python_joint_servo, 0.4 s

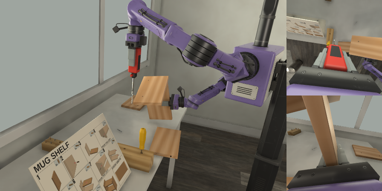R joints 40 19 92 94 -63 67 59, 532 76 934, 92 35 -15, 38 -87 32, 22. L joints 148 71 51 91 56 135 -20, 461 450 1242, 0 0 -100, 25 -97 0, 46. Torso joints 844. Base. Camera -151 1261 1458, 53 -78 -34, -81 -58 7
right.servo_j([0.702, 0.335, 1.612, 1.647, -1.092, 1.164, 1.034])
right.gripper.move(0.022)
left.servo_j([2.586, 1.241, 0.887, 1.595, 0.984, 2.364, -0.342])
left.gripper.move(0.046)
torso.move(0.844)
base.move(0.000, 0.000, 0.000)

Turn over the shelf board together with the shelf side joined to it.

right.servo_j([0.609, 0.255, 1.620, 1.492, -1.411, 1.247, 1.485])
right.gripper.move(0.000)
left.servo_j([2.594, 1.244, 0.885, 1.601, 0.980, 2.371, -0.344])
left.gripper.move(0.036)
